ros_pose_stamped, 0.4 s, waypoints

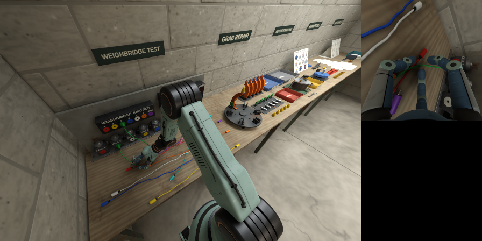R 466 211 890, 15 80 -58, 90 13 41, 29, tips 0 -22 147, 19 11 147, -19 11 146. Base. Camera 40 167 1567, 62 -38 -69, -52 -85 0
pose: {position: {x: 0.4662, y: 0.2106, z: 0.8901}, orientation: {x: -0.510, y: -0.727, z: -0.418, w: 0.191}}
gripper: {position: 0.0286}
thumb: {thumb_x: 0.0000, thumb_y: -0.0224, thumb_z: 0.1466}
index: {index_x: 0.0193, index_y: 0.0113, index_z: 0.1467}
middle: {middle_x: -0.0193, middle_y: 0.0109, middle_z: 0.1465}
base: {forward: 0.0000, left: 0.0000, turn_left: 0.000}

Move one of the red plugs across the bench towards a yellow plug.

pose: {position: {x: 0.4729, y: 0.2467, z: 0.8800}, orientation: {x: -0.507, y: -0.729, z: -0.418, w: 0.193}}
gripper: {position: 0.0287}
thumb: {thumb_x: 0.0000, thumb_y: -0.0227, thumb_z: 0.1467}
index: {index_x: 0.0193, index_y: 0.0109, index_z: 0.1466}
middle: {middle_x: -0.0194, middle_y: 0.0113, middle_z: 0.1468}
base: {forward: 0.0001, left: 0.0000, turn_left: 0.000}
